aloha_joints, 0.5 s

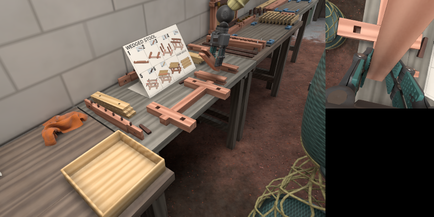R joints 138 30 21 114 -37 -34 -58, 680 -188 937, 2 28 -96, 100 -7 0, 36. Torso joints 621. Base. Camera 90 738 1438, 61 -54 -59, -71 -70 -10
[2.414, 0.528, 0.362, 1.992, -0.645, -0.596, -1.006, 0.32, 0.621, 0.000, 0.000, 0.000]

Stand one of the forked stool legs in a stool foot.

[2.452, 0.463, 0.264, 2.126, -0.437, -0.015, -0.603, 0.00, 0.621, 0.000, 0.000, 0.000]
